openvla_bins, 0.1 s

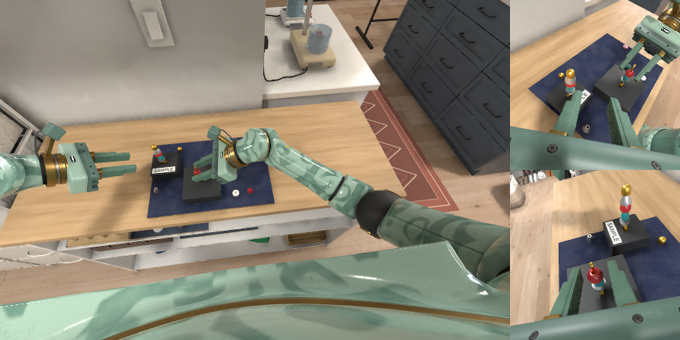R -160 4 606, -84 31 45, -5 -87 50, 34. L -319 -18 538, 65 -13 75, 60 69 -40, 34. Base. Camera 621, 0 -52 -86

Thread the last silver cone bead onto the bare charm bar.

139 124 122 128 128 128 78 129 136 138 126 121 116 79 128 128 128
